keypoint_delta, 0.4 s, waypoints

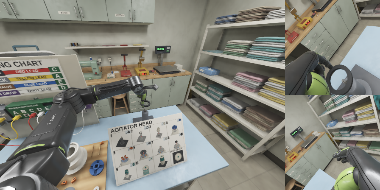R 505 181 142, -60 38 70, 77 4 63, 96, tips 15 -12 123, 21 106 124, 4 106 125, -13 107 122, -28 104 102. L 12 404 548, 6 100 0, -20 1 -98, 44, tips 15 -6 125, 15 -87 126, 6 -44 64, -10 -43 57, -22 -41 52. Base. Camera 651, 0 53 85, 100 0 0

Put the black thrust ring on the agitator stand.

R502501499 L500525500505499515499500486t499495500i500505500m500500500r500500500l501501500 B500500499
